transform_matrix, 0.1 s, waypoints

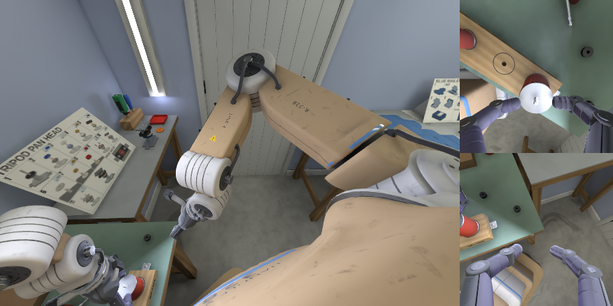R 337 -54 137, 43 27 -86, 53 -85 -1, 42, tips 0 -30 145, 0 29 146. L 287 136 85, -1 1 -100, 100 4 -1, 42, tips 0 30 130, 0 -29 130. Base. Camera 84 -49 617, 58 -44 -69, -60 -80 0
right matrix: 0.733 0.529 0.426 0.337 0.453 -0.848 0.273 -0.054 0.506 -0.007 -0.862 0.137; gripper: 0.042; thumb: 0.000 -0.030 0.145; index: 0.000 0.029 0.146
left matrix: -0.040 0.999 -0.014 0.287 0.999 0.040 0.015 0.136 0.015 -0.013 -1.000 0.085; gripper: 0.042; thumb: 0.000 0.030 0.130; index: 0.000 -0.029 0.130
base: 0.000 0.000 0.000

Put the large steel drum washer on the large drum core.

right matrix: 0.733 0.530 0.426 0.337 0.452 -0.848 0.277 -0.055 0.508 -0.010 -0.861 0.137; thumb: 0.000 -0.029 0.145
left matrix: -0.041 0.999 -0.009 0.291 0.999 0.041 0.012 0.147 0.012 -0.009 -1.000 0.106; gripper: 0.048; thumb: 0.000 0.032 0.130; index: 0.000 -0.032 0.130
